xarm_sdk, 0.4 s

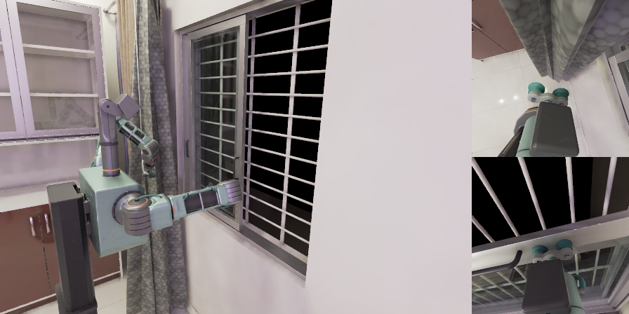R 704 36 1177, 100 0 -1, -1 -1 -100, 40. L 382 519 1188, 17 62 -76, 88 -45 -16, 40. Camera -191 -1090 1697, 60 77 -23, 79 -61 2
right.set_servo_cartesian([703.5, 35.6, 1177.4, -90.3, -0.6, -89.7])
right.set_gripper_position(850)
left.set_servo_cartesian([381.9, 519.2, 1188.1, -167.9, -38.7, 55.4])
left.set_gripper_position(850)

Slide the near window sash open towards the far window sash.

right.set_servo_cartesian([642.2, 13.0, 1175.9, -93.5, 1.0, -88.5])
left.set_servo_cartesian([385.0, 514.3, 1189.7, -167.8, -38.9, 54.9])
